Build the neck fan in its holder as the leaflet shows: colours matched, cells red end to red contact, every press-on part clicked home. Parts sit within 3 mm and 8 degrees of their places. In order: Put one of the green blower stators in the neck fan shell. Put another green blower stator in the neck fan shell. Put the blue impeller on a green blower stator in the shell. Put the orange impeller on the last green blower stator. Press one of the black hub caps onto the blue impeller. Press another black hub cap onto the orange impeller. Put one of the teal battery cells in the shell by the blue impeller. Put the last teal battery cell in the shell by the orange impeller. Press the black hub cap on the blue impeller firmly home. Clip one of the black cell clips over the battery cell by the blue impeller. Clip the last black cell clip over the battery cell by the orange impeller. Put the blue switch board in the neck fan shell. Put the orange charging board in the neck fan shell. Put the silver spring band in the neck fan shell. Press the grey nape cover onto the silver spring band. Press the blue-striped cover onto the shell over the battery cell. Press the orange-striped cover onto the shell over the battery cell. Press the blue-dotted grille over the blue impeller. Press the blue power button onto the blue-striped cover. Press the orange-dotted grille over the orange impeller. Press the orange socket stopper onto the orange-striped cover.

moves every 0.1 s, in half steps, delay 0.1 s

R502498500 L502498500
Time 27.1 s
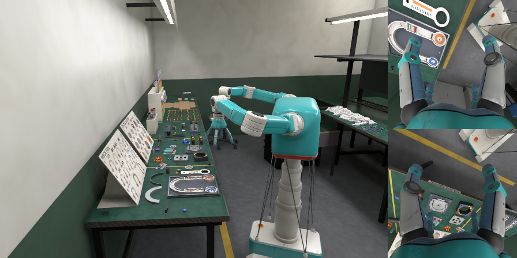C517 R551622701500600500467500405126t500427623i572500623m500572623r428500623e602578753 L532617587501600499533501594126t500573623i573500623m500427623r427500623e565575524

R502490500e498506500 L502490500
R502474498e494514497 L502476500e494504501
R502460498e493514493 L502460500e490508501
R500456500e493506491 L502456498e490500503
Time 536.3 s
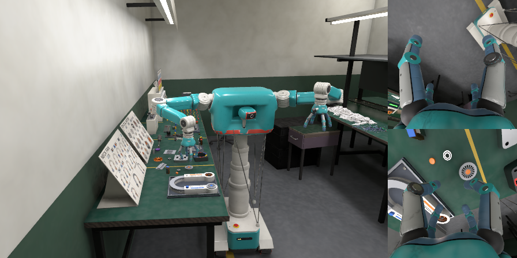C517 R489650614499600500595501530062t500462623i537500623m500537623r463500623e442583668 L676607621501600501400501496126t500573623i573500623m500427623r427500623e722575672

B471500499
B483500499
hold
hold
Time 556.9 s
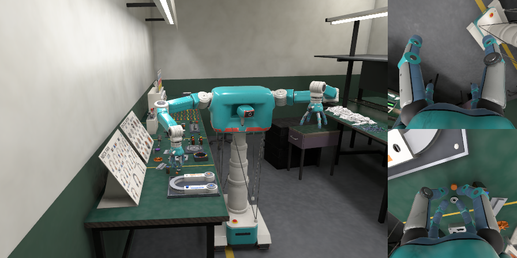C517 R472663604500600500446500584025t500481623i520500623m500520623r480500623e445590670 L676607629501600501400501496126t500573623i573500623m500427623r427500623e722575680

R496526500
R496532500
R496532500
R498528502
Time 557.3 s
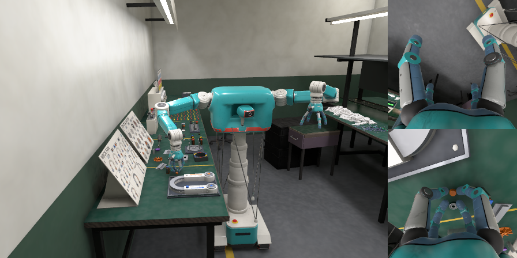C517 R471671604500600500446500584025t500481623i520500623m500520623r480500623e446593669 L676607629501600501400501496126t500573623i573500623m500427623r427500623e722575680

R500520500
R502512500
hold
R500504502
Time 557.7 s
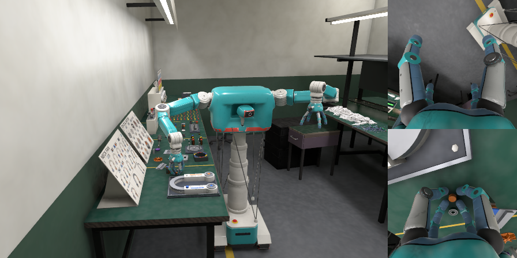C517 R472672604500600500446500584025t500481623i519500623m500520623r480500623e447595669 L676607629501600501400501496126t500573623i573500623m500427623r427500623e722575680

R500504502500500500500
hold
Rt500504500i496500500m500496500r504500500
R500500502t500505500i495500500m500495500r505500500
R500496502t500505500
Rt500505500i495500500m500495500r505500500
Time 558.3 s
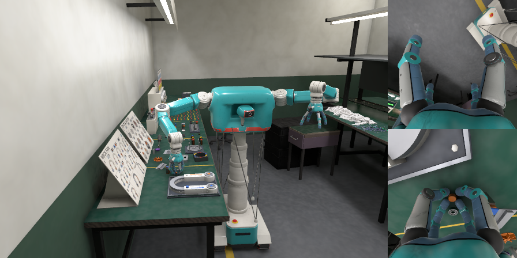C517 R471672604500600500446500584017t500485623i516500623m500516623r484500623e447595669 L676607629501600501400501496126t500573623i573500623m500427623r427500623e722575680

Rt500505500i495500500m500495500r505500500
Rt500505500i495500500m500495500r505500500
Rt500501500i494500500m500499500
Rt500503498i497500498m500496498r504500498
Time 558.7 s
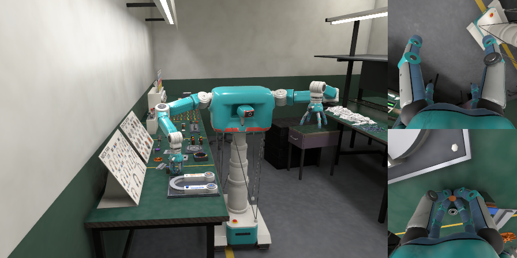C517 R471672604500600500446500584012t500488624i512500624m500514624r487500624e447594669 L676607629501600501400501496126t500573623i573500623m500427623r427500623e722575680

Rt500505497i494500496m500493496r507500496
hold
Rt500504498i495500497r506500497
hold
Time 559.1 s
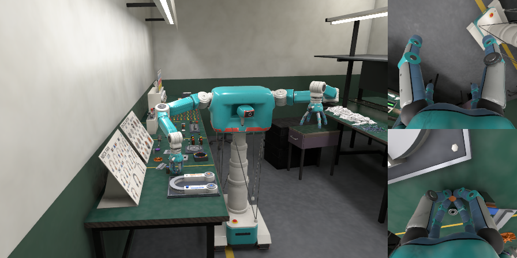C517 R471672604500600500446500584011t500489623i512500623m500513623r488500623e447595669 L676607629501600501400501496126t500573623i573500623m500427623r427500623e722575680

hold
R500490502
R500478502
R500446502
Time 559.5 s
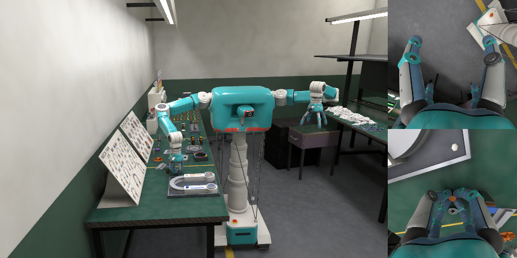C517 R472670604500600500446500584011t500489623i512500623m500513623r488500623e446594669 L676607629501600501400501496126t500573623i573500623m500427623r427500623e722575680

R502418500
R507410493500494500500
R514422483500484500500
R521448472500464500500
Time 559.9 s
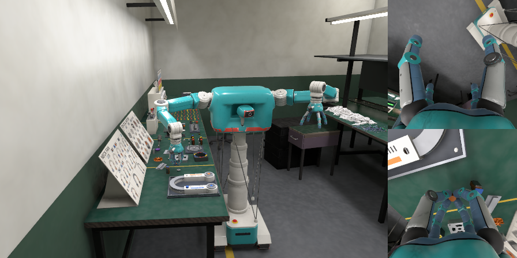C517 R473654602500600499442500581011t500489623i512500623m500513623r488500623e446587669 L676607629501600501400501496126t500573623i573500623m500427623r427500623e722575680

R525474466500446500500
R528490460500438500500
R530494457500438500500
R532496455500438500500
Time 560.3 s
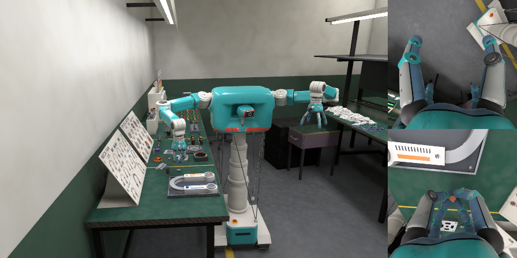C517 R479650593500600500413500550011t500489623i512500623m500513623r488500623e451588661 L676607629501600501400501496126t500573623i573500623m500427623r427500623e722575680

R532498455498438502500
R532500455498438502500
R530502459498440500500
R523518468500456500500
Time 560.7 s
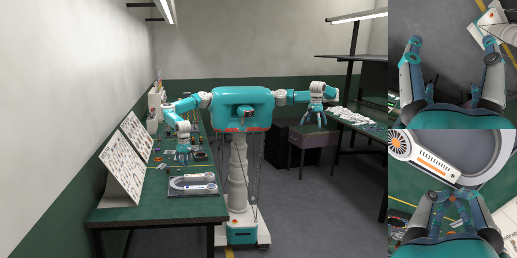C517 R486651584500600500400500506011t500489623i512500623m500513623r488500623e460590652 L676607629501600501400501496126t500573623i573500623m500427623r427500623e722575680

R514534479500474500500
R507536491498488500500
R502528500
R500518502
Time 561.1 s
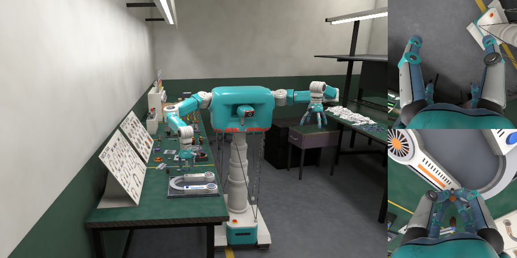C517 R488658581500600499400500494011t500489623i512500623m500513623r488500623e463594650 L676607629501600501400501496126t500573623i573500623m500427623r427500623e722575680

R500510502
R500504502
R500500502
hold
